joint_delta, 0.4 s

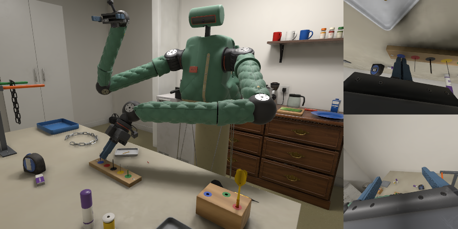R joints 55 45 -11 135 -126 79 34, 676 -255 1420, 89 42 -17, 42 -91 -7, 110. L joints 67 26 -82 94 -143 64 -123, 900 -41 861, 61 -20 -77, 31 95 0, 2. Torso joints 694. Camera 1362 573 1210, -81 -53 -24, -55 84 2

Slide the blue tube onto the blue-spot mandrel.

L496499498496496495501498
